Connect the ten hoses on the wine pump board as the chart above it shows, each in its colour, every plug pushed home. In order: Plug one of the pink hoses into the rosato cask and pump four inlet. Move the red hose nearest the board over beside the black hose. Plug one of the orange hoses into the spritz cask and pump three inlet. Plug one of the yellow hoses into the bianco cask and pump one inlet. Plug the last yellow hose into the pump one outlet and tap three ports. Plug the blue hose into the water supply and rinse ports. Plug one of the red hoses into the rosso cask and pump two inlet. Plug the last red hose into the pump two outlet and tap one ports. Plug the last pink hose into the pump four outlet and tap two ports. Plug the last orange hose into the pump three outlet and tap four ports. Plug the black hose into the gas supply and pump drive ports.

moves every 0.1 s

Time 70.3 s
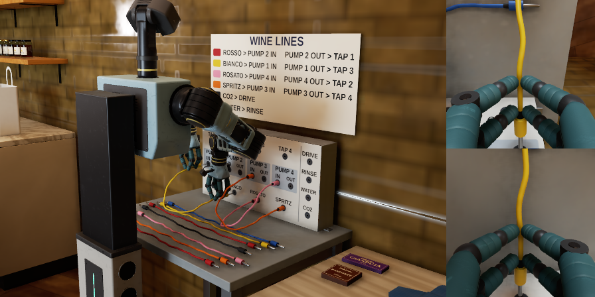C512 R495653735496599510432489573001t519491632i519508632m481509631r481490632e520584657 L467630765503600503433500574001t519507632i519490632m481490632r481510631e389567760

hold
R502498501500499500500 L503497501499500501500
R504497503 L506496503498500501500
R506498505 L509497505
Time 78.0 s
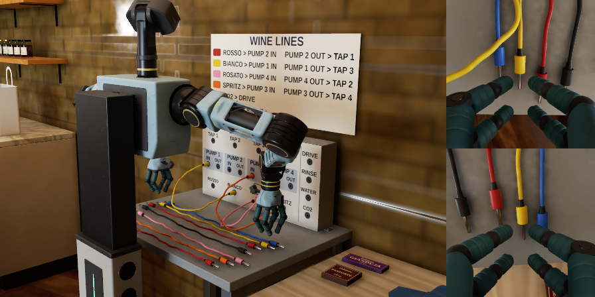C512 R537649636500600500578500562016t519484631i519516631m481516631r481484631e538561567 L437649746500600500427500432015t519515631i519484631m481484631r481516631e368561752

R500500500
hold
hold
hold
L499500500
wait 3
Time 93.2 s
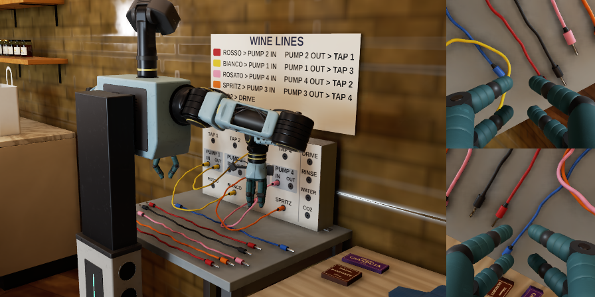C512 R527631649500600500522500598015t519484632i519516631m481516631r481484631e544560576 L445630732500600500401500487016t519516631i519484631m481484631r481516631e373563755

hold
R503504497500504500500 L499506507499495501500
R507508495500508500500 L498512516498490502500
R512512493500512500500 L497518526497484504500
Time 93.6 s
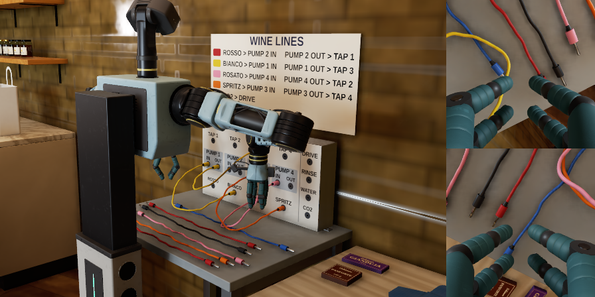C512 R528632648500600500525500597015t519484632i519516631m481516631r481484631e544560575 L445632734499600499402499483016t519516631i519484631m481484631r481516631e373563755

R514515492500515500500 L496521532497480504500
R517515491500517500500 L494521535497478503500
R519515490500519500500 L492518535499477502500
R521513488500521499500 L489513534501478500500
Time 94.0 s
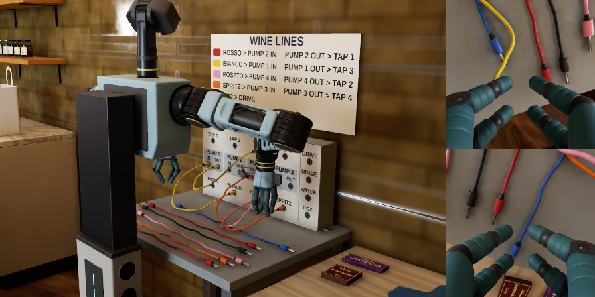C512 R534637645500600500545500589015t519484632i519516631m481516631r481484631e543560573 L443639747495600495410494457016t519516631i519484631m481484631r481516631e373563755

R521513487500522499500 L488509530504479498500
R523516487500522499500 L492511520505482496500
R523521487500522500500 L498515509505485496500
R520525489500519500500 L506522496
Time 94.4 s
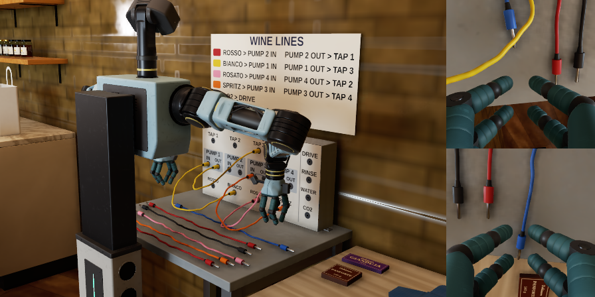C512 R542643641500600500566500575015t519484632i519516631m481516631r481484631e541559571 L441644753500600499420499440016t519516631i519484631m481484631r481516631e370561753

R516525491500515500500 L512524487502495499500
R509519494500509500500 L511518486
hold
hold
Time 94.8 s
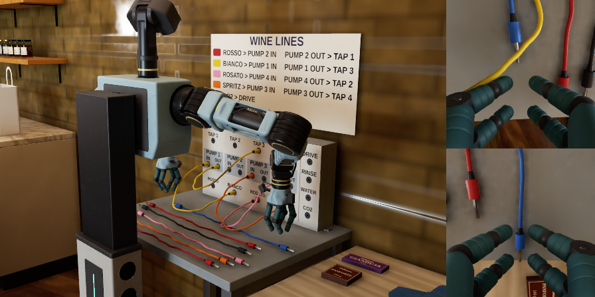C512 R545649640499600500573501568015t519484632i519516631m481516631r481484631e541560571 L445649750500600500422500437016t519516631i519484631m481484631r481516631e373566754

hold
hold
hold
hold
hold
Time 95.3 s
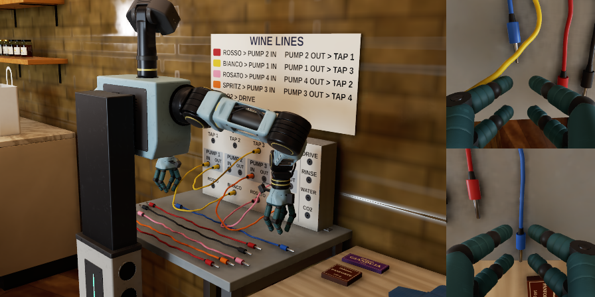C512 R545649640500600500573500568015t519484632i519516631m481516631r481484631e541560571 L444649750500600500422500437016t519516631i519484631m481484631r481516631e373566754

R500500500 L499500500
hold
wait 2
R500508498500501499500 L500500500
R500517497500502499500
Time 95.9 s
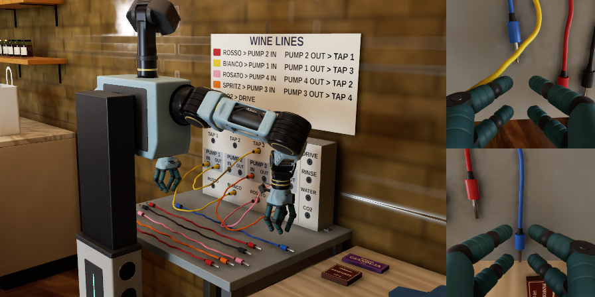C512 R546650640500600500574500568015t519484632i519516631m481516631r481484631e541561571 L444649750500600500422500437016t519516631i519484631m481484631r481516631e373566754

R496523502
R491524508e506513515
R490523510e506513515
R491521508e505511514
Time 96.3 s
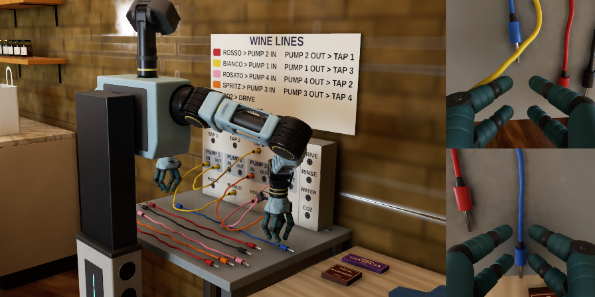C512 R544658641500600499575500567015t519484632i519516631m481516631r481484631e543565575 L445649750500600500422500437016t519516631i519484631m481484631r481516631e373566754

R494518505
R497513502
R499508500
hold
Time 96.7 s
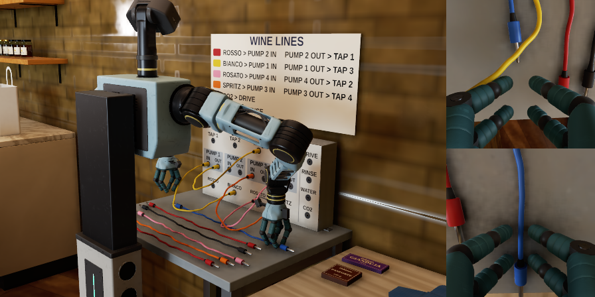C512 R543663643500600500575500567015t519484632i519516631m481516631r481484631e543567578 L445649750500600500422500437016t519516631i519484631m481484631r481516631e373566754

hold
Rt500506500i500495500m500495500r500505500
hold
Rt500506500i500495500m500495500r500505500
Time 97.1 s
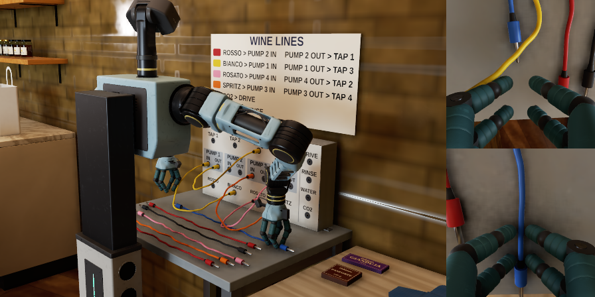C512 R543663643500600500575500567007t519489631i519512631m481512631r481488631e543567578 L444649750500600500422500437016t519516631i519484631m481484631r481516631e374566754

Rt500506500i500495500m500494500r500505500
Rt500506500i500495500m500495500r500505500
Rt500506500i500495500m500499500r500501500
Rt500507499i500494499r500500499
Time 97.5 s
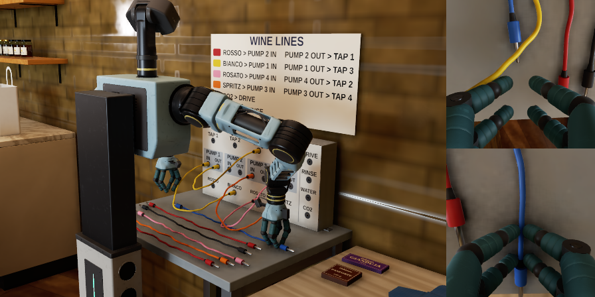C512 R542663643500600500575500567002t518492633i519510632m481511632r481489632e543567578 L444649750500600500422500437016t519516631i519484631m481484631r481516631e374566754

Rt500508499i500493499
Rt500506497i500493497m500493497r500506498
Rt500510495i500487494m500487495r500513496
Rt500514492i500480490m500481491r500519492
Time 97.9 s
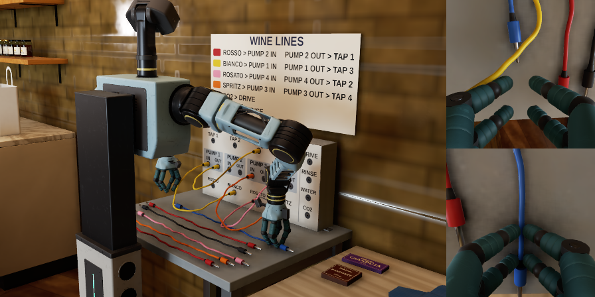C512 R542663643500600500575500567001t518493633i519510632m481510632r481491631e543567578 L444649750500600500422500437016t519516631i519484631m481484631r481516631e374566754

Rt500515492i500480490m500480491r500519491
Ri500480490
hold
hold
R497501501
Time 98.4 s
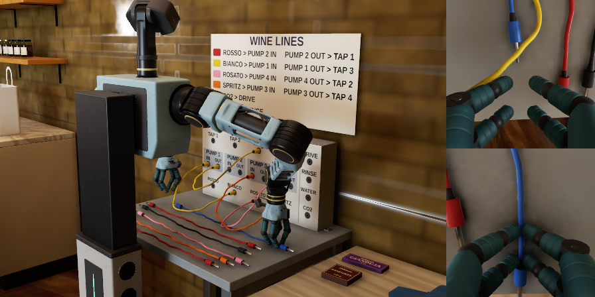C512 R543663643500600500575500567001t518493632i519509632m481510632r481491631e543567578 L444649750500600500422500437016t519516631i519484631m481484631r481516631e374566754

R494500505
R489500510
R486499515t500515493
R483499518
